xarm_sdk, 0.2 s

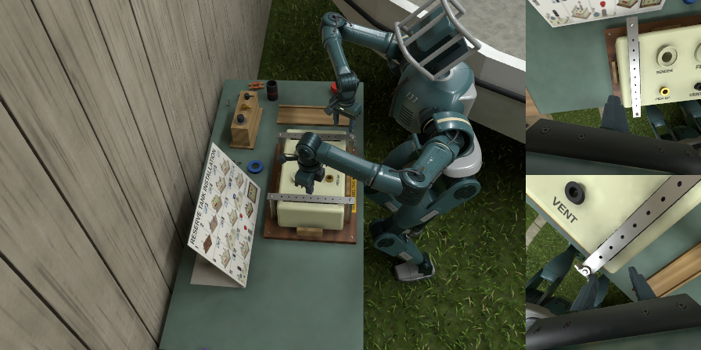R 322 -40 179, 0 1 -100, 77 -64 0, 53. L 491 331 291, -1 0 -100, -51 -86 0, 0. Base. Camera 593 1308 1593, 2 -63 -78, -100 5 -8
right.set_servo_cartesian([321.8, -39.7, 179.3, -179.8, -0.4, 50.3])
right.set_gripper_position(413)
left.set_servo_cartesian([490.6, 330.6, 291.2, 179.8, 0.2, -30.9])
left.set_gripper_position(0)
base.move(0.0, 0.0, 0.0)

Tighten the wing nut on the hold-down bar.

right.set_servo_cartesian([302.0, -25.1, 179.3, -179.8, 0.1, 48.8])
right.set_gripper_position(414)
left.set_servo_cartesian([490.7, 331.0, 291.0, 179.8, 0.2, -31.0])
left.set_gripper_position(1)
base.move(-0.1, 0.0, 0.0)
